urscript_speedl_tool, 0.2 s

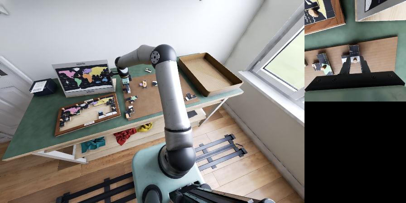R -200 600 585, 0 100 0, -23 0 97, 28. Base. Camera 631, 0 80 59, 100 0 0

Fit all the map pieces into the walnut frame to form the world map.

speedl(in_tool([0.000, 0.000, 0.000, 0.00, 0.00, 0.00]), a=5)
rq_move(255)
set_base([0.000, 0.000, 0.00])
